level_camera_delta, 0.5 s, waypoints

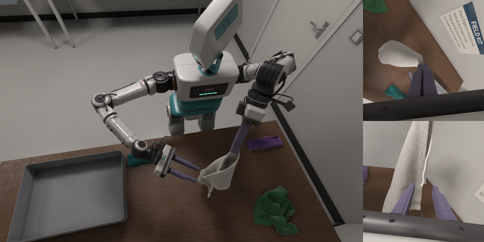R 106 773 196, 92 23 -33, -29 -18 -94, 44. L 217 557 229, -20 82 -53, -33 -57 -75, 2. Base. Camera 1888, 5 86 51, 100 -6 0

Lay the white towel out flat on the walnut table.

R518501495500500500500 L500500500500500500498 B500500500
